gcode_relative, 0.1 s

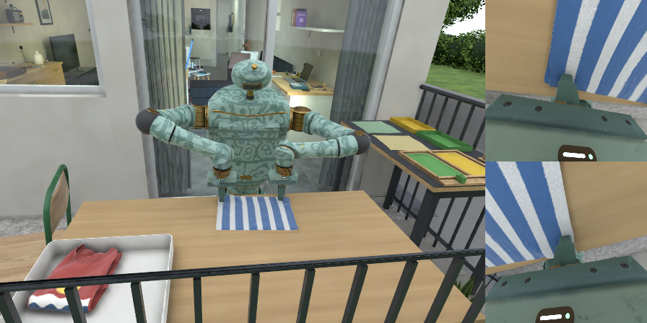R 405 -120 795, -8 0 -100, -1 -100 0, 0. L 396 126 795, 0 0 -100, -1 -100 0, 0. Base. Camera 1442 -123 1461, -90 7 -43, 6 100 4

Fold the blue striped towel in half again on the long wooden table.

T2 G91 G1 X0.1 Y1.4 Z0.0
